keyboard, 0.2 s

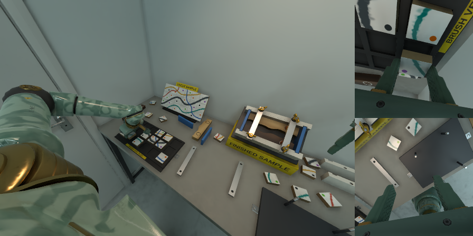R 401 240 143, -1 100 0, 52 0 -85, 64. L -269 494 469, -39 88 27, -58 -1 -82, 45. Base. Head 36 39. Camera 547, 0 63 78, 100 0 0

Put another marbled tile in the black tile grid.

L> d1 f7 x10
